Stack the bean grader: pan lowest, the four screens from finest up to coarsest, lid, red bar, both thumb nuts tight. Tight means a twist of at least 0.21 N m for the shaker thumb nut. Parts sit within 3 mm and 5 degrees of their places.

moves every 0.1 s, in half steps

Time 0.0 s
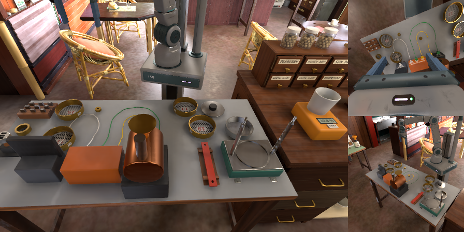C544 R423558420500600500598500480110e480499487

R500500500500500500460
R515510500500502500460
R540524497500506500460
R567538495500508500460
R582546495500510500469
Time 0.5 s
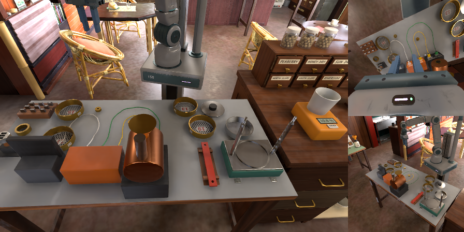C544 R433564419500600500597500476030e484499490

R589552493502510501500
R591554494500510500500
R592554492501510498500
R591552494501512498500
R590552492500512500500
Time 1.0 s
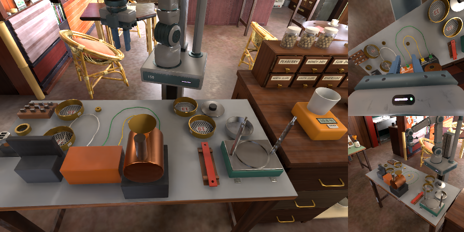C544 R458579417500600500594500466030e492497495

R589554493500512500500
R591554494500510500500
R591552494498510499500
R591552494498510499500
R589552493500512500500
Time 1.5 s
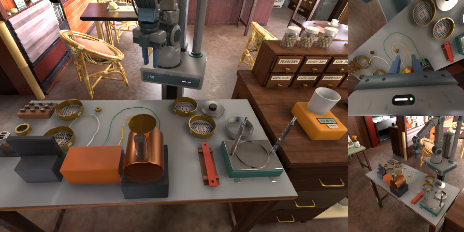C544 R483594416499600500590501456030e494497495

R590554492501512498500
R590554492501510498500
R589554493500510500500
R589554493498512499500
R590554492498512499500
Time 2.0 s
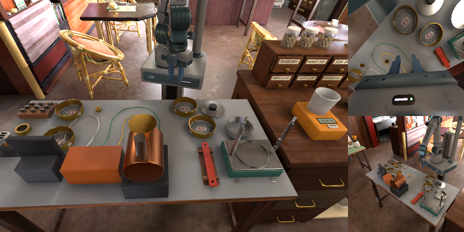C544 R508609414500600500585500447030e493499485

R590552492500510500500
R592552492500510500500
R591552494498512499500
R591552494498512499500
R592550492498510499500
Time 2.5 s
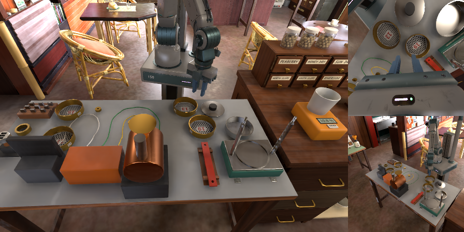C544 R533623412499600500579501438030e496504467

R593548490500510500500
R594546493501512498500e542534435
R596546494499512497500e548538442
R594544491498512499500e557540450
R590548492498510499500
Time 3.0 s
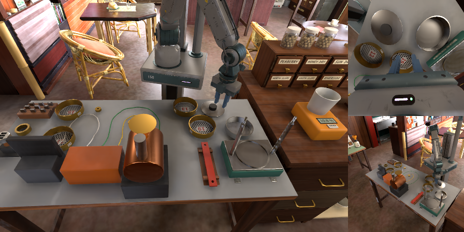C544 R559636410500600500571500430030e509514451

R580556494500508500500
R560558496500506500500
R536556497498504499500
R516540498
R504516500
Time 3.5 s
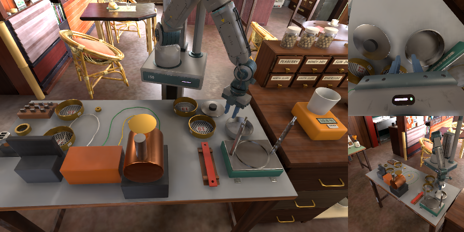C544 R570649409500600500569500427030e522524442

R500502500
hold
hold
R501510503
R501528507
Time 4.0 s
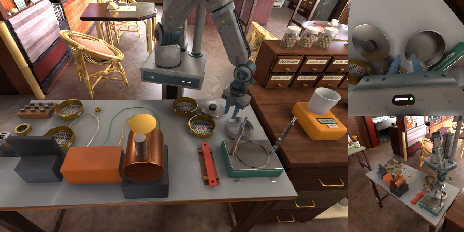C544 R570651410500600500569500427030e523524441

R501540507
R501542503
R501536503
R500528500
R500518500
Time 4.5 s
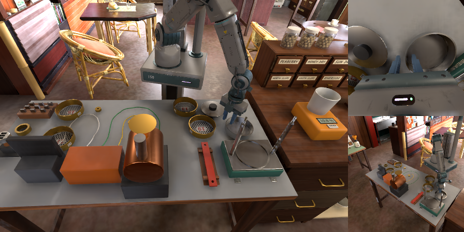C544 R571661410500600500569500427030e527530438

hold
hold
R500498500500500500470
hold
hold
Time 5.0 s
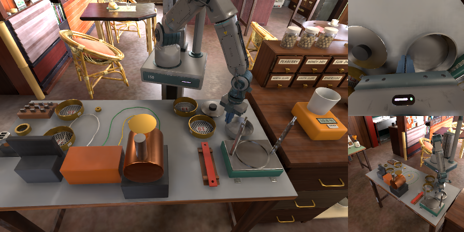C544 R571661410500600500569500427002e528530438

hold
R499496502
R499484502
R500466500
R501446498e472472515
R500440500
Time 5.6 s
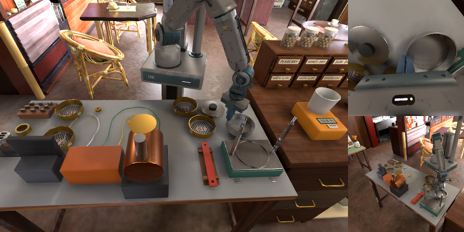C544 R571654410499600500569500427002e525527440

R498462499
R500488500
hold
hold
R502472496501506498500
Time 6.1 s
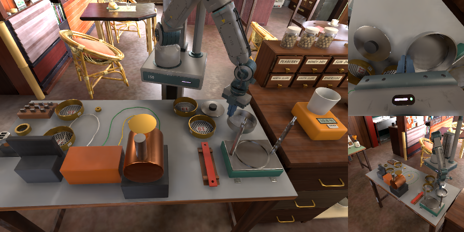C544 R571650410500600500569500427002e522524442

R506446490501514498500
R512444481498522499500
R516460472498530499500
R517478464500534500500
R516492461500534500500
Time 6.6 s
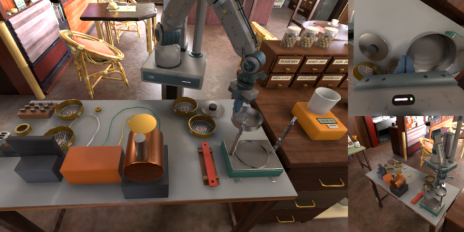C544 R574639404500600501550500414002e522521445

R515500459498534499500
R516504457498534499500
R515504454498534499500
R514508456500534500500
R514508456498534499500
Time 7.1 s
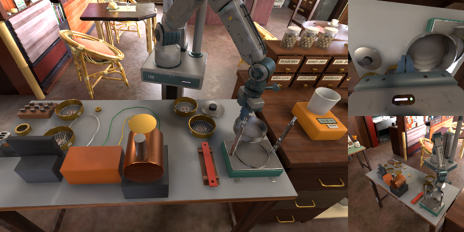C544 R578640392500600501520501402002e527527440

R512508460498530499500
R508504475498518499500
R502502490
hold
hold
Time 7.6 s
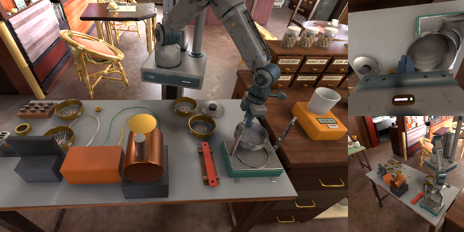C544 R580641387500600500506500400002e530531438

R501500477
R502502453
R501504444e500536468
R501506451
R499508465
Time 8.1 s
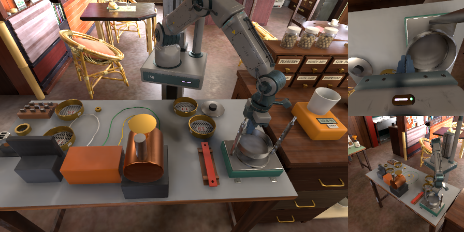C544 R581642376500600500506500400002e530538432

R500510478
R499512491
R499512497
R499514502
R500516500
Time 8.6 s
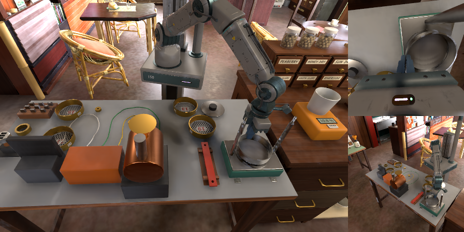C544 R581646374500600500506500400002e531541430

R500514500
R500508500
R499504502500502500500
hold
hold
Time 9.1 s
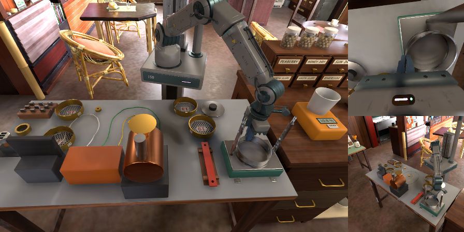C544 R581648373500600500505500400002e531542430

R499500502500500500517
hold
hold
hold
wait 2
R500494500
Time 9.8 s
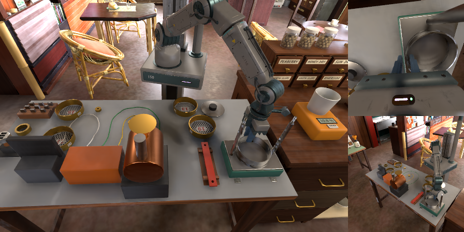C544 R581649374500600500505500400019e531542430

R500472500
R497448501
R485446515500492500500
R469460533502484501510
R453484552502476501500
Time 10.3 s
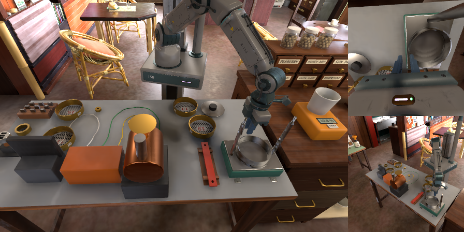C544 R577638377500600500511500401025e527534434

R440506566500470500500
R433514574500466500500e452452528
R432514576500464500500e451456525
R433514574502464501500
R433514574502466501500
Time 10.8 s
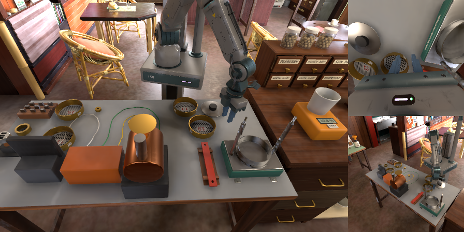C544 R560641396500600500542500409029e515521442

R431514573500466500500
R431510573500466500500
R433504574502466501500
R433498574502466501500
R437502569502468501500
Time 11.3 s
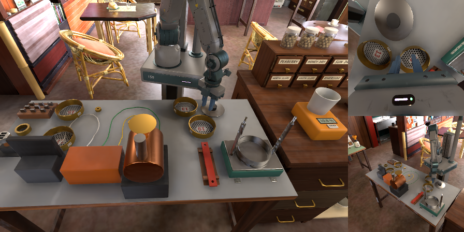C544 R541643416500600500569500427029e505512452

R445514560502472501500
R464532539502482501500
R481540520500490500500
R492528510
hold
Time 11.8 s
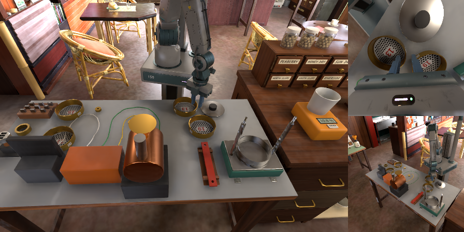C544 R533650426500600500579500439029e504512452

hold
hold
hold
hold
R499518497
R499536497
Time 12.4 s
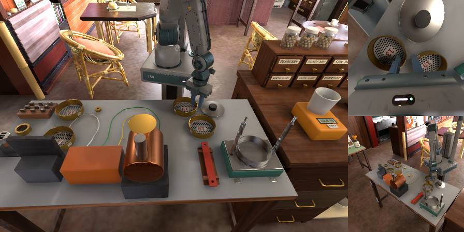C544 R532651426500600500579500439029e505513451

R499542497
R499538497
R500532500
R500524500
R500512500
